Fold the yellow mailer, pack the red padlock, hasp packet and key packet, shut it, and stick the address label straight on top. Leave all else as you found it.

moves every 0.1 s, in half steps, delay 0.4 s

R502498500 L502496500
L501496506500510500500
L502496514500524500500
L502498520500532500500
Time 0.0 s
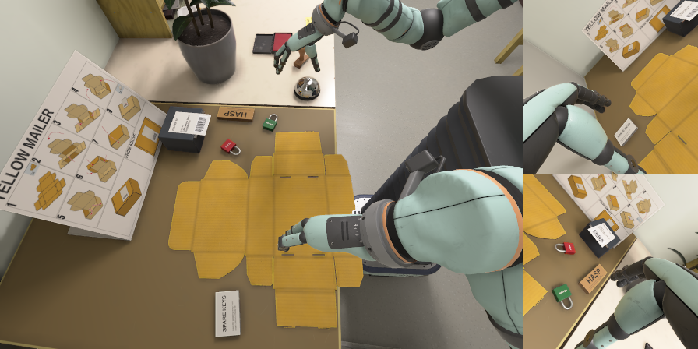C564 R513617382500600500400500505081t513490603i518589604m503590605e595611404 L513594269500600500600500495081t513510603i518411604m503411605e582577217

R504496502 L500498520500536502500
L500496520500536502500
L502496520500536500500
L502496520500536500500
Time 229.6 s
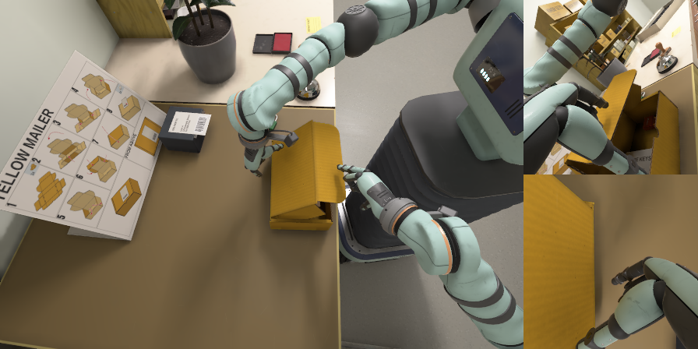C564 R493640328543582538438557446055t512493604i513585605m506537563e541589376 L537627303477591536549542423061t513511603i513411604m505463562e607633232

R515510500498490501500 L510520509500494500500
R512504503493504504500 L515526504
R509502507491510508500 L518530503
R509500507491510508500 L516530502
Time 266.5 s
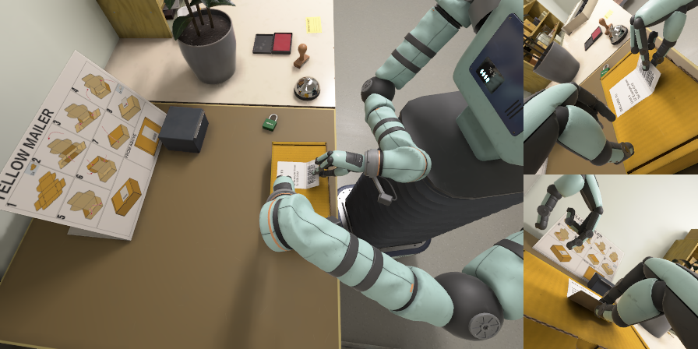C564 R522644321433574503430435529000t513532604i515541605m505538555e573646386 L502636302500600500512500401021t513484604i513437605m505464562e566610249

L504524543
L504528516
L503528503
L502524501
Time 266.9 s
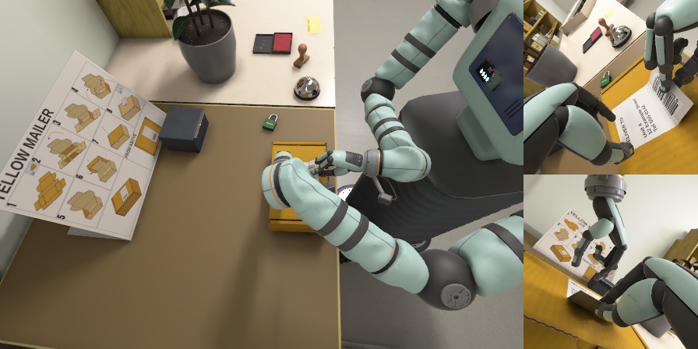C564 R522644322433574503430435529000t513532605i515541605m505538555e573646386 L502641319500600500512500401021t513484604i513437605m505464562e562613258

L502514501
Rt503506498i500497499 Lt499500500
Li500499501
hold
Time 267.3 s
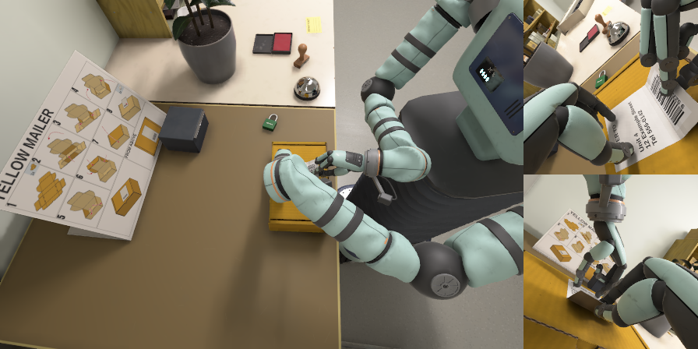C564 R522644322433574503430435529000t513532605i515541605m505538555e573646386 L503647323500600500512500401021t513484604i513438605m505464562e563617261

R499498502
Li499498501
hold
Li500497501
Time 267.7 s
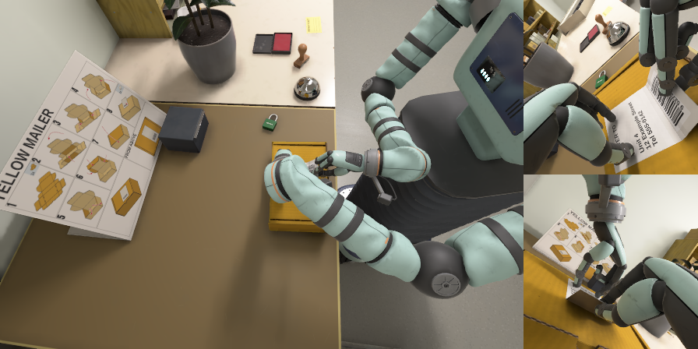C564 R522644322433574503430435529000t514533604i515542605m505538555e573645386 L503647323500600501512501401021t513485604i513438605m505464562e563617262

Rt501504499 Lt500500501
Rt500502499i500498499
Rt500499500i500501500
Li500496500
Rt501499500i500503501 Lt499501500
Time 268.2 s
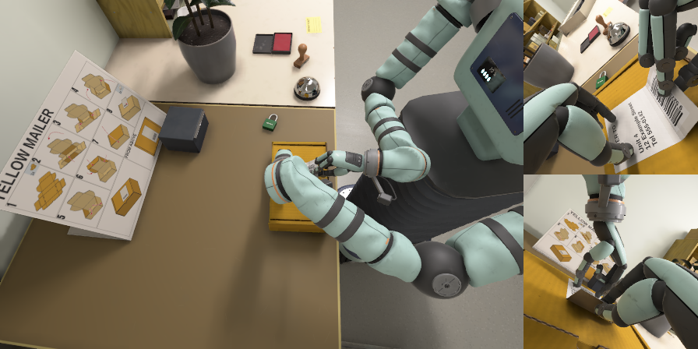C564 R522644322433574503430435529000t514533604i515542605m505538555e573645386 L503647323500600501512501401021t513484604i513438605m505464562e563617262

Rt501498500i500504501
Rt500496500i499507501
Rt500491500i499511500m500499504
Rt499491500i498511500m500499505
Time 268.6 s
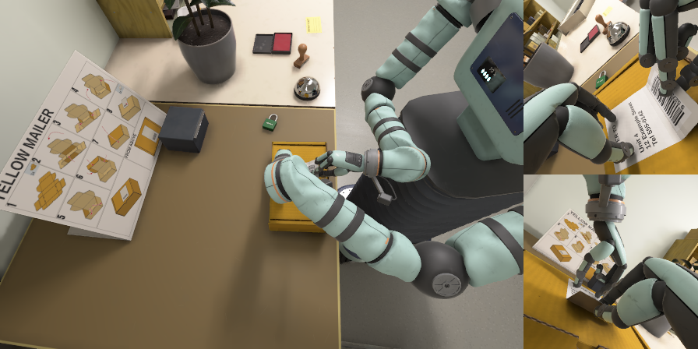C564 R522644322433574503430435529000t513531604i515541605m505538555e573645386 L503647323500600501512501401020t513484605i513438605m505464562e563617262

Rt500492500i499507499m500500505 Lt499501500i500495501
Rm500500502
Rm500500502
Li499495501
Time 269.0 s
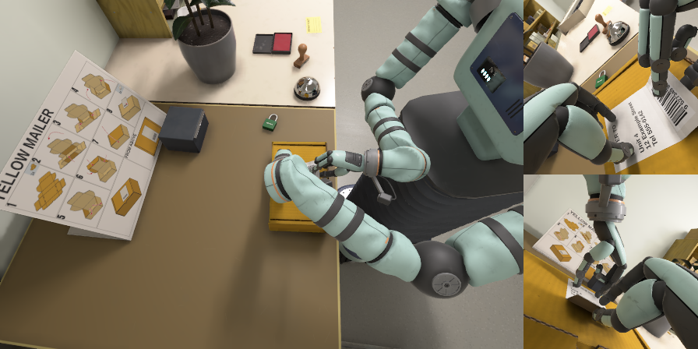C564 R522644322433574503430435529005t513525605i514548606m505537557e573645386 L503647323500600500512500401021t513484605i513438605m505464562e563617262

hold
Rt501500500m500500501 Li499494501
Rt500504500
Rt500506500 Lt499502500i500494500
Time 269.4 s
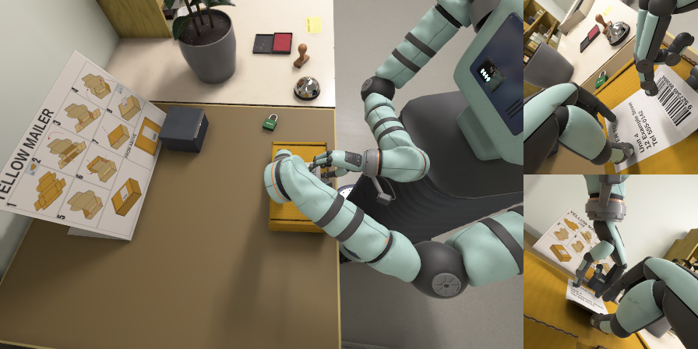C564 R522644322433574503430435529012t512520604i513553605m505537561e573645386 L503647323500600501512501401021t513484605i513438605m505464562e563617262

R499498502
hold
R499498502
R498498501
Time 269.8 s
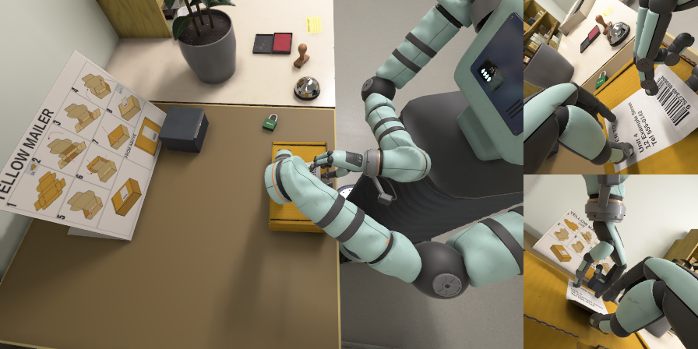C564 R522644322433574503430435529011t513521604i513553605m505537562e573645386 L503647323500600501512501401020t513484605i513438606m505464562e563617262

hold
Lt499503500
Li499494501
hold
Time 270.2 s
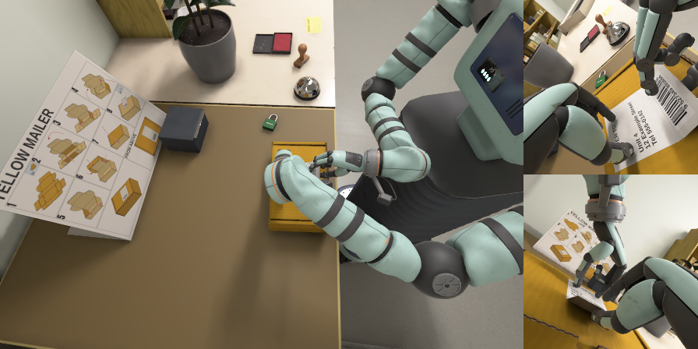C564 R522644322433574503430435529008t513525604i513553605m505537562e573645386 L503647323500600501512501401021t513484604i513437605m505464562e563617262

R505498504
R518496503
R531492501e507504498 Li500493501
R542488499e505502495
R542484499e509502492 L508504500
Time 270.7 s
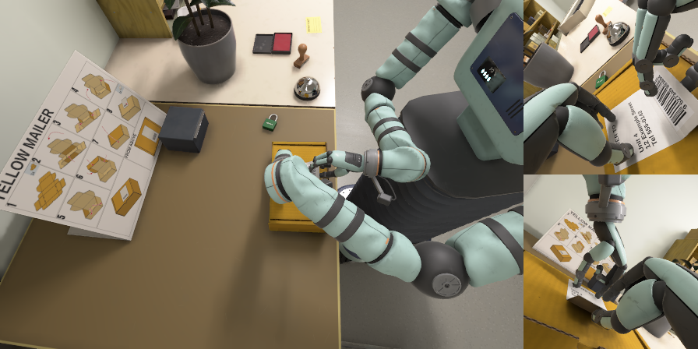C564 R522644322433574503430435529008t513525604i513553605m505537562e573645386 L503647323500600501512501401021t513485604i513438605m505464562e563617262

R535480500e507502490 L527484499
R531478501e503498490 L544474500t500499500
R531474501e503498490 L546488501i500502499
R529474500e503498488 L535510500i500505499
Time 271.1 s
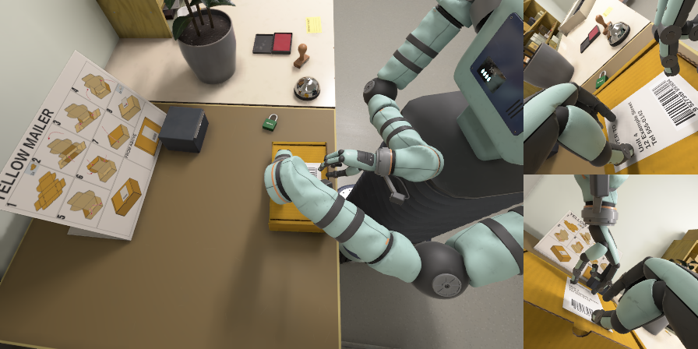C564 R529642321433574502430435529008t513525604i513553605m505537562e575646386 L503647323500600501512501401022t512485604i513437605m505464562e563617262

R529476500e505500489 L519524499i500505499
R523480500 L512512501i500503500
L525482501
L540472499t501497500i501503500
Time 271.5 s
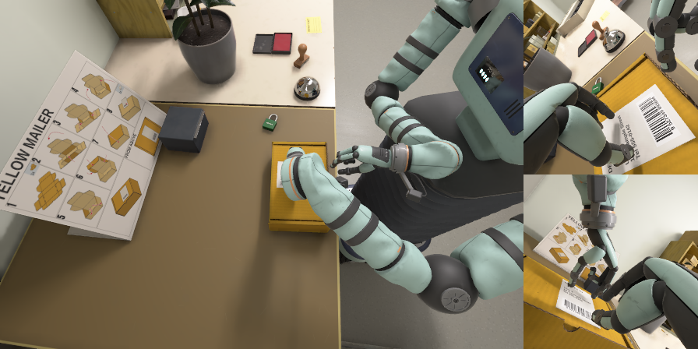C564 R535638321433574502429435529008t513525604i513553605m505537562e576646383 L511645322500600500512500401024t512485604i513433606m505464562e566618256

R503498503 L542488499t501490499i501509499m500500498
L533510501t501500500i500499500m500499500
L518522501t500503500i500497500
L506522502
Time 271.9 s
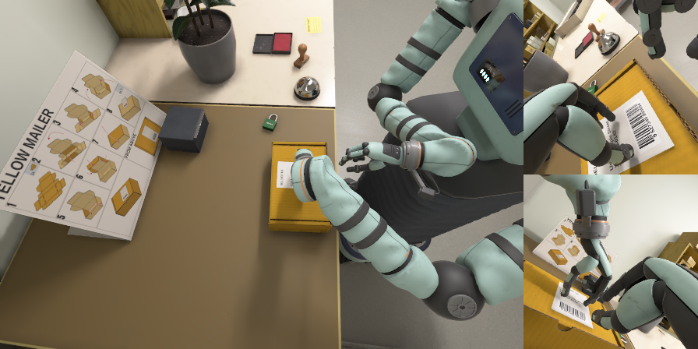C564 R539635321433574502429435529008t513525604i513553605m505537562e577647381 L515645322500600500512500401022t512485604i513437605m505464562e568620254

R499498502 L501512502
hold
Li500498501
Lt500501501
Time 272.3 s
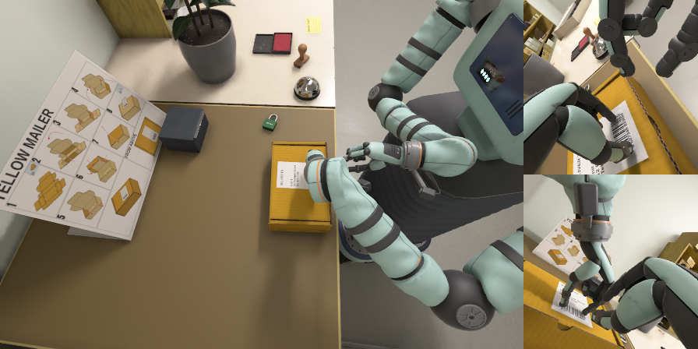C564 R539635321433574503430435529008t513525604i513553605m505537562e578647381 L521647322500600500512500401020t513483604i513438605m505463562e572622250

R499492510t499495500i499505500 L500494500t500507501i500492501
R496480534t499490500i499511500 L500458500t500514500i500484500
R497470555t500485500i500515500 L500428492t500514500i500484500
R496466563t500483500i500517500 L501432469t500508500i500493500
R497464562t500487500i500512500e504510537 L499448444t500502500
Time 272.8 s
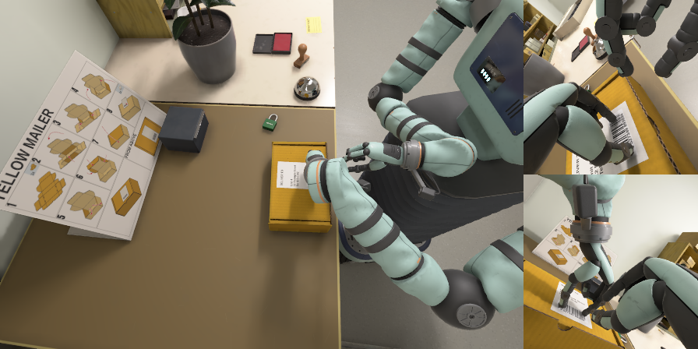C564 R539635321433574503430435529008t513525604i513553605m505537562e577647381 L521647322500600500512500401021t513484604i513438605m505463562e572622250

R498464560t500492500e512512532 L499462425i500502500e520478460
R496470549e509510527 L498470414e524482459
R499484527e502506515 L498472414
R500494508e499502504 L497472416
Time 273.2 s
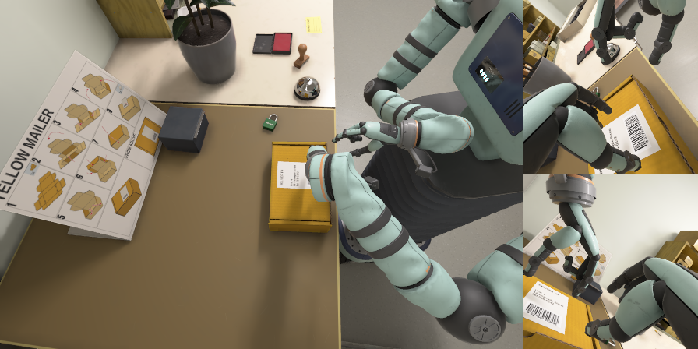C564 R538630331433574502429436529029t513511605i513569606m505537562e576648388 L520637318500600500512500401042t513498605i513422605m505463562e570615247

L497472416
L497476430
L500486465
hold
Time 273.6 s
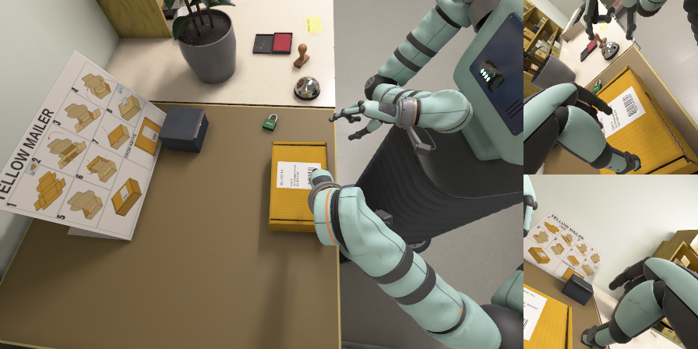C564 R537624340433574502429436529041t512503605i513575606m505537562e578650393 L520629298500600500512500401041t513497605i513424605m505463562e575610237

hold
hold
hold
R504498501
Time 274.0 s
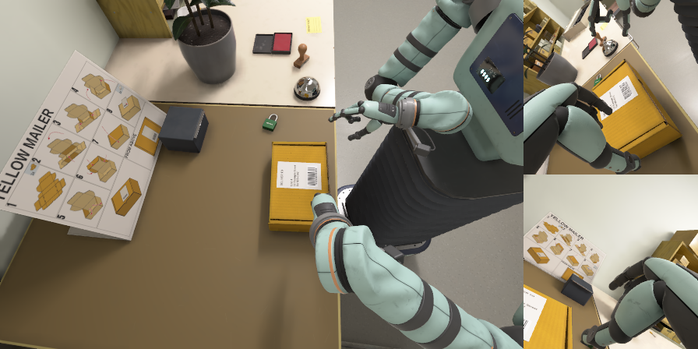C564 R537624340433574503430435529041t512503605i513575606m505537562e578650393 L519626286500600500512500401041t513497605i513424605m505463562e579606231

L501498502
hold
hold
hold
hold
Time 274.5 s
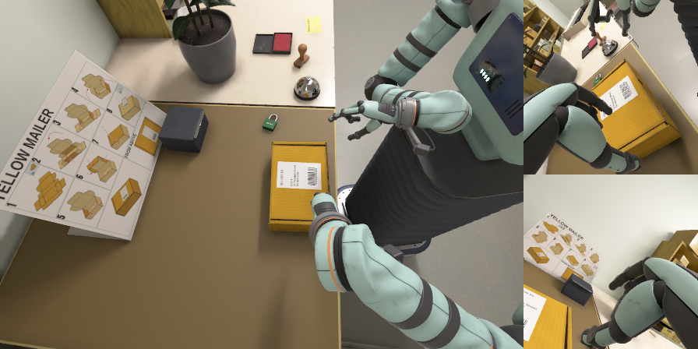C564 R537624340433574503430435529041t512503605i513575606m505537562e578650393 L519626286500600500512500401041t513497605i513424605m505463562e579606231

hold
hold
hold
hold
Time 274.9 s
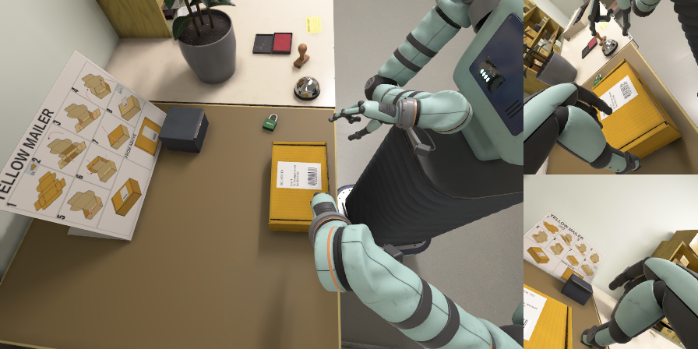C564 R537624340433574503430435529041t512503605i513575606m505537562e578650393 L519626286500600500512500401041t513497605i513424605m505463562e579606231

hold
hold
hold
hold
